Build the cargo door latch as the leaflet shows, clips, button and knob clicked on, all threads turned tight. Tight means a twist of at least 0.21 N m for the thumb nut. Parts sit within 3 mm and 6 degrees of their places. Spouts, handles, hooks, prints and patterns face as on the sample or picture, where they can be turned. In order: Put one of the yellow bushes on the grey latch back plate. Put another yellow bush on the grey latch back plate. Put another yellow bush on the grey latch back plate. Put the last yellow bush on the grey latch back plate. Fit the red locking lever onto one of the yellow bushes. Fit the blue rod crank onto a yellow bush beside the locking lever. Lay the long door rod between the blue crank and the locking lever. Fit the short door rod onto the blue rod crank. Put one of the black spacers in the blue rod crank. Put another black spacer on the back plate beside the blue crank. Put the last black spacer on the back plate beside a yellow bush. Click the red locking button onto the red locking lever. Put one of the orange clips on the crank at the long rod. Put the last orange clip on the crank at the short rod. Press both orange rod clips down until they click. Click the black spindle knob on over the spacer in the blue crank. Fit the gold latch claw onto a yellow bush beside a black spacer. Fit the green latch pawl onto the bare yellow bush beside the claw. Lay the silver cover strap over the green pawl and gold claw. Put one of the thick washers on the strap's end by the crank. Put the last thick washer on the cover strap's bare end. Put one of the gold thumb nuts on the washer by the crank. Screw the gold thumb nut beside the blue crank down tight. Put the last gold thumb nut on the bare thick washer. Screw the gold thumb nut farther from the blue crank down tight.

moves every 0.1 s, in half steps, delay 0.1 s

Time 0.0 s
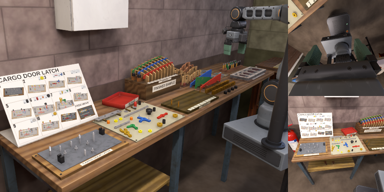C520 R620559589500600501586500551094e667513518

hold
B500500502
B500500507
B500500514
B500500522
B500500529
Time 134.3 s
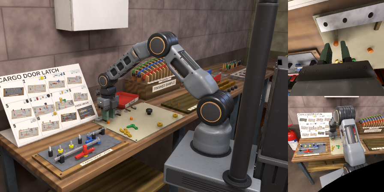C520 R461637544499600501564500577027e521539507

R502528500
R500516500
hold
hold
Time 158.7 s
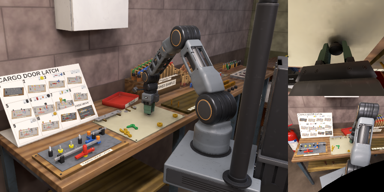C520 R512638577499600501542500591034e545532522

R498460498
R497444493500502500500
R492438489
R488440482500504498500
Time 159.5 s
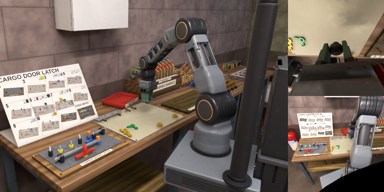C520 R507618569499600501545500589034e548524510

R465480448500504500500
R460486442500506500500
R451494432498506500500
R445498421500508500500
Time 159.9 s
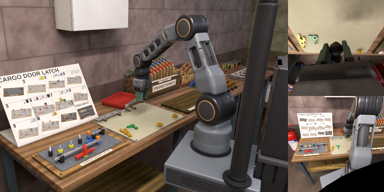C520 R499615557500600501548499588034e547521503

R440498414500508500500
R438498410500508502500
R438500410498508502500
R438500410498508502500
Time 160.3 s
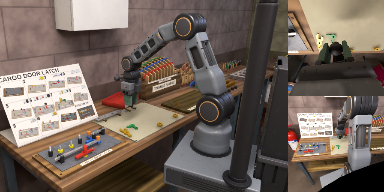C520 R486615539499600501554500584034e544520496

R436500410500508500500
R436500410500508500500
R436500410500508500500
R438500410498508502500
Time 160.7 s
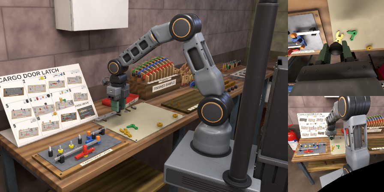C520 R473615520500600501558499581034e539520490

R438502410498508502500
R438504412500508500500
R439508416500506500500
R446516425
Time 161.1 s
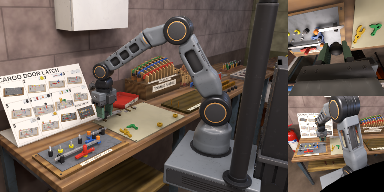C520 R460616501500600501563499578034e531523485

R462524442498502502500
R474530460
R485530480500502500500
R493526493
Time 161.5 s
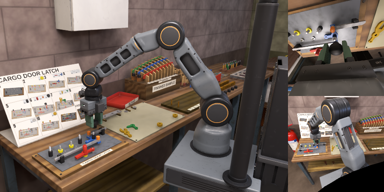C520 R453621492499600500564500577034e525527482

hold
R502504500
R500500500
hold
hold
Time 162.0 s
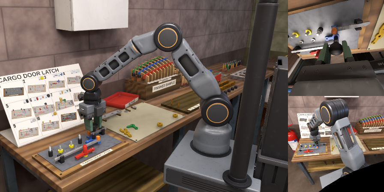C520 R453623492499600501564500577034e524528482

R500502500
R500506502
R500512502
R500516500
R502514500
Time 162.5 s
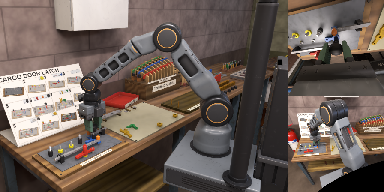C520 R453625492499600501564500577034e523529483

R500510500
R500512500
R500516500
R500522500
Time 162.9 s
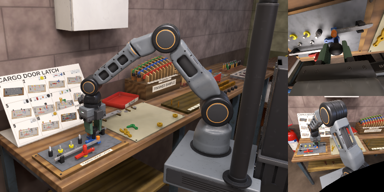C520 R453627492499600501564500577034e522529483

R500528500
hold
hold
R500528500
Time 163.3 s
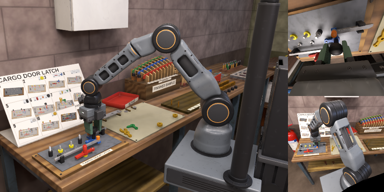C520 R453627492499600501564500577034e522529483

hold
R500526500
R500514500
R500504500
R500500500
R500498500
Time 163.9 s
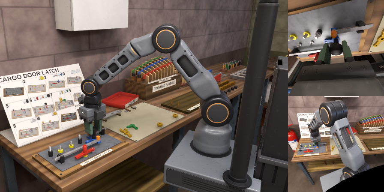C520 R453627492499600501564500577034e523529483

hold
hold
R500498500500500500510
R500498500500500500506
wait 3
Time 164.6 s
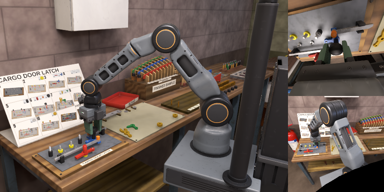C520 R453627492499600501564500577040e523529483

hold
R500496500
R500486500
R502474500
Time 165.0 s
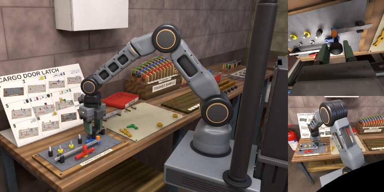C520 R453625492499600501564500577040e523529483

R504464503
R513460510500502500500
R525464520500506500500
R544472533500510500497
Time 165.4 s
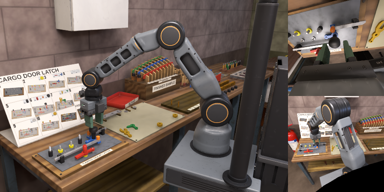C520 R456618494499600501565500576040e528525483

R558482543500512500500
R569488551500516498500
R571496553500518498500
R567502550500518500500
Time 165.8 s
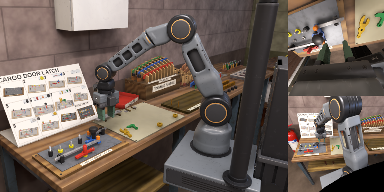C520 R469615504499600501573500568037e538520485

R560508543500516500500
R553514538500514500500
R547524535500512498500
R540532530500510498500
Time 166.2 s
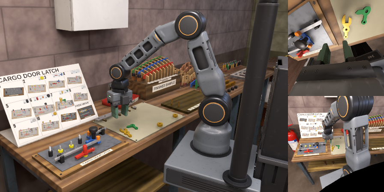C520 R481618512499600500580501560037e544517487

R533540523500510498500
R524546518500508500500
R514554512500508500500
R509552507
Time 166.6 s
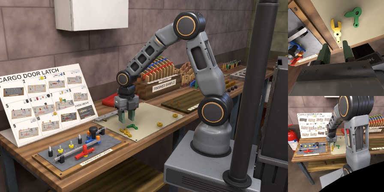C520 R486628516499600500584501555037e542519490

R504538503
R502522500
hold
hold
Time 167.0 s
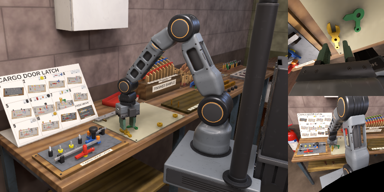C520 R487633517499600500584500554037e538521492

hold
R500512500
R500524500
R500536500
R500538502
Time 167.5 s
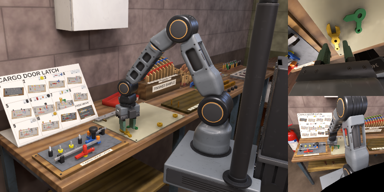C520 R487636517499600500584500554037e536523493

R500530502
R500516500
hold
hold
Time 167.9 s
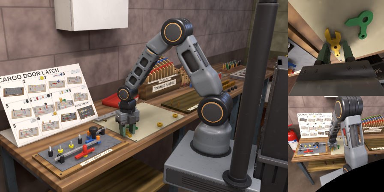C520 R487642517499600500584500554037e533524495

R500500500500502500463
hold
hold
hold
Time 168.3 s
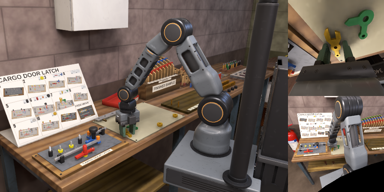C520 R487642517499600500584500554034e533524495

hold
hold
hold
hold
R500490500
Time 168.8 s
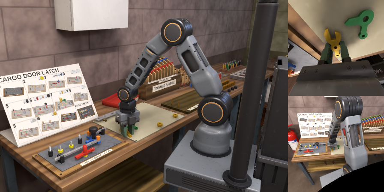C520 R487642517499600500584500554025e533524495

R500478500
R496458497500498500500
R493442495500496500500
R485436490500496500500
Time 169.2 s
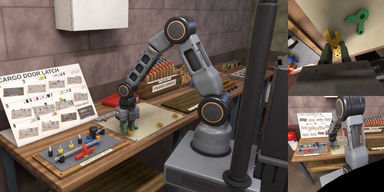C520 R486634516499600500584500555025e538521492

R480440485500496500500
R473450480500494500500
R467458475500494500500
R460468470500494500500
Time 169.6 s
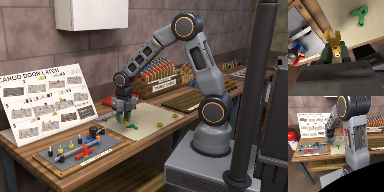C520 R481623512499600501582500558025e541519488

R455474465500494500500
R448484458500492500500
R438490453500490500500
R425496443500490500500
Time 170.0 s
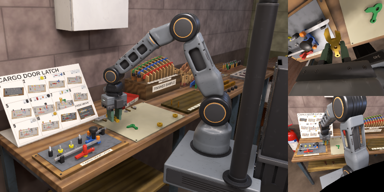C520 R470619504500600501578500562025e537520485

R414498435500488502500
R409500430500486502500
R411500430500486502500
R411500430498486500500
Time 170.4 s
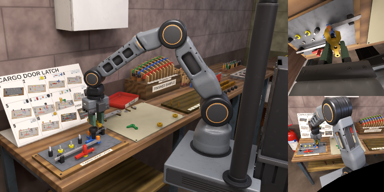C520 R452619490499600501572500569025e525527481

R413502433498488500500
R420506440500490502500
R429512445500492502500
R440518453500492502500
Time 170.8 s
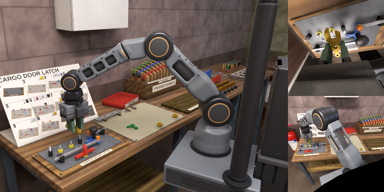C520 R435620477499600500567500575025e513538476

R451526465
R463536474500496500500
R476542482
R487538490
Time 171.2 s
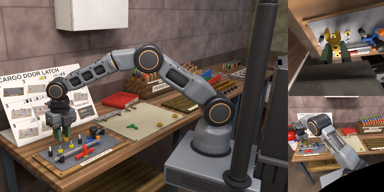C520 R427627471500600500564500577025e506547474

R495528495
R500516500
hold
hold
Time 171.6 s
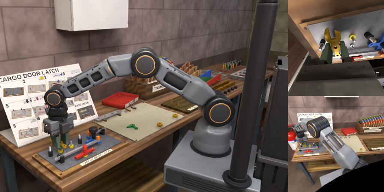C520 R426631470499600500564500577025e504549473

hold
R500502500500498500500
R500506500
R500510500
R500514500
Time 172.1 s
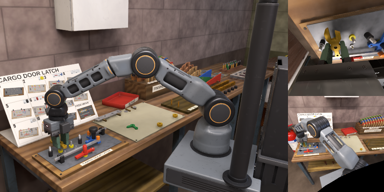C520 R426632470499600500564500577025e504550473

R500520500
R500524500
R500518500
R500510500
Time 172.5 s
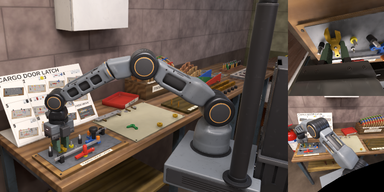C520 R426636470499600500564500577025e503552473

hold
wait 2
R502500500500500500510
R502500500500500500505
hold
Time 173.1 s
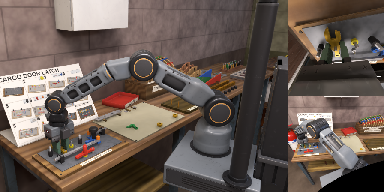C520 R426637470499600500564500577025e503552473

hold
hold
hold
hold
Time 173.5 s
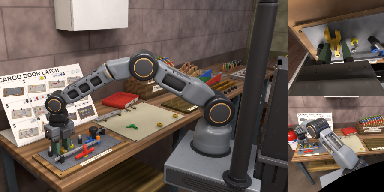C520 R426637470499600500564500577030e503552473

hold
R500496502
R500486502
R498470500
R498452500
R504444503500498500500
